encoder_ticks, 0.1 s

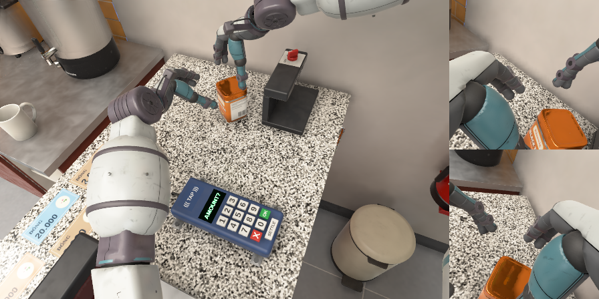R joints 27 132 0 106 95 -45 71, 732 -537 172, 7 11 -99, 79 -61 -1, 110, tips 22 -7 153, 30 123 155, 6 123 154. L joints 121 -8 -72 56 102 -47 33, 791 -466 136, -48 -62 -62, -79 61 0, 106, tips 22 5 153, 30 -121 155, 6 -121 154. Torso joints 268. Camera 448 27 652, 30 -51 -80, -90 -42 -7
2351,3546,2048,3249,3131,1535,2855,110,22,-7,153,30,123,155,6,123,154,3422,1961,1228,2680,3207,1512,2423,106,22,5,153,30,-121,155,6,-121,154,268

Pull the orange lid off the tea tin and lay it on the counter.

2348,3542,2049,3255,3111,1536,2885,110,21,-7,153,30,123,155,6,123,154,3413,1958,1224,2668,3253,1523,2391,106,22,6,153,30,-121,154,6,-122,154,269
